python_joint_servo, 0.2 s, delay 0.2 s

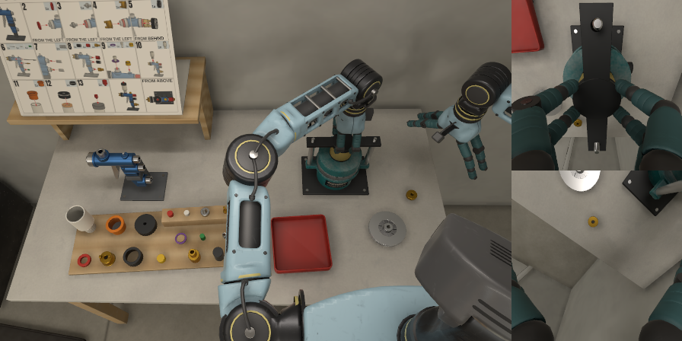R joints 103 45 -97 92 99 -93 9, 512 -209 217, 0 0 -100, 79 61 0, 112, tips 19 -93 114, 19 93 114, -19 93 114, -19 -93 114. L joints 101 8 -102 62 -76 87 52, 552 22 189, 0 0 -100, 100 -1 0, 39, tips 19 28 130, 19 -28 130, -19 -28 131, -19 28 131. Torso joints 646. Base. Camera -10 200 1032, 49 5 -87, 2 -100 -4
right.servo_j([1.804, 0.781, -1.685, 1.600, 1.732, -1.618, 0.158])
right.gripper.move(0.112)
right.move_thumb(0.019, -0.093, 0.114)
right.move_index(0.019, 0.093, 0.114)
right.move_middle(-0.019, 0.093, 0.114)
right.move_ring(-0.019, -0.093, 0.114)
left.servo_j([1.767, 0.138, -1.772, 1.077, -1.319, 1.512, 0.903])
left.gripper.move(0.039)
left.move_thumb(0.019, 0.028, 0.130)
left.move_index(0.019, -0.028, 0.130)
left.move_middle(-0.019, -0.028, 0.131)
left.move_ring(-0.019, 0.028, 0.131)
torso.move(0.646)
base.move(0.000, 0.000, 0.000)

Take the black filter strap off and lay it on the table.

right.servo_j([1.804, 0.781, -1.685, 1.601, 1.732, -1.618, 0.159])
right.move_thumb(0.019, -0.080, 0.123)
right.move_index(0.019, 0.081, 0.121)
right.move_middle(-0.019, 0.081, 0.121)
right.move_ring(-0.019, -0.081, 0.121)
left.servo_j([1.793, 0.138, -1.757, 1.071, -1.306, 1.542, 0.900])
left.gripper.move(0.024)
left.move_thumb(0.019, 0.012, 0.125)
left.move_index(0.019, -0.001, 0.121)
left.move_middle(-0.019, -0.001, 0.121)
left.move_ring(-0.019, 0.001, 0.121)
